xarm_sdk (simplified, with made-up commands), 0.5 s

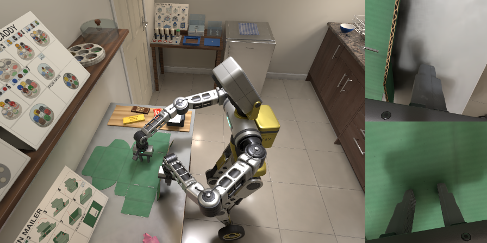R 573 -28 15, 0 0 -100, 98 -20 0, 32. L 436 161 54, 8 -2 -100, -98 20 -8, 0. Base. Camera 416 799 1156, -6 -70 -71, -100 9 0
right.set_servo_cartesian([572.9, -27.9, 14.8, 179.8, 0.0, 78.3])
right.set_gripper_position(245)
left.set_servo_cartesian([436.2, 161.3, 53.8, -175.2, 0.0, -101.6])
left.set_gripper_position(0)
base.move(0.0, 0.0, 0.0)

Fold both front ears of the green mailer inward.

right.set_servo_cartesian([571.9, -28.1, 2.9, 179.9, 0.1, 78.3])
right.set_gripper_position(250)
left.set_servo_cartesian([440.3, 198.2, 41.8, -180.0, -0.2, -101.6])
left.set_gripper_position(1)
base.move(0.1, -0.1, 0.0)
